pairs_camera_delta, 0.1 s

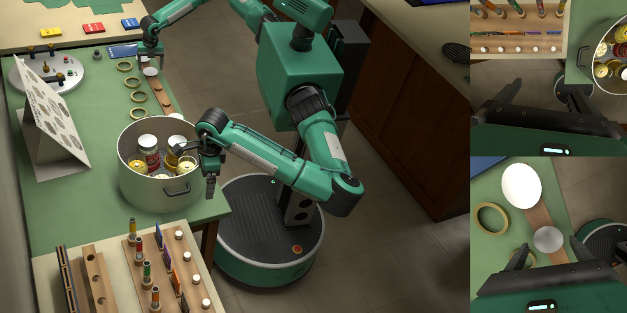R -383 -408 2214, -12 69 71, 98 -5 21, 84. L -84 65 1394, -12 69 71, -21 -72 67, 110. Base. Camera 1392, 12 -69 -71

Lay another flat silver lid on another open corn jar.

R: position x=+0 y=+1 z=-1 | L: position x=+0 y=+0 z=+0 | base forward=+0 left=+0 turn_left=+0.0
